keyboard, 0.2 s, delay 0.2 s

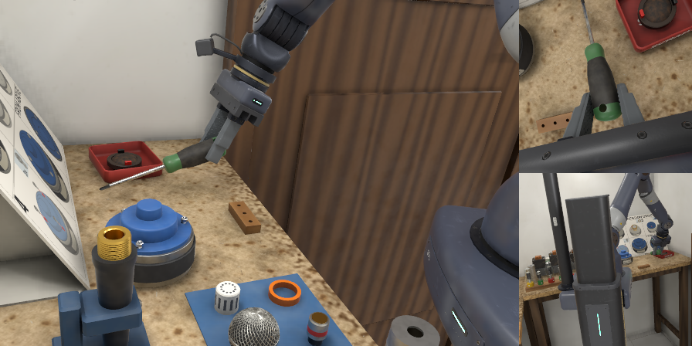R -44 319 752, -40 90 -19, -41 1 91, 33. Camera 392, 5 42 90, 99 -11 0

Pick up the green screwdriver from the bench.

> a7 r33 s3 i6 q4 l11 x33
